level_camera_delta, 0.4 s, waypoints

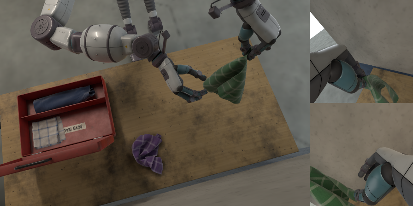R 144 806 316, 92 38 -7, -8 -1 -100, 36, tips 21 30 153, 30 86 154, 6 86 154. L 269 646 359, 4 99 -12, -88 9 47, 0, tips 22 -50 153, 30 -64 155, 5 -56 152. Base. Camera 2020, -3 96 29, 100 4 0

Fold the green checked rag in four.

R531474484500479498499t500500500i500500500m500500500 L500500500501486500500t504467485i498525489m501505497 B500500499
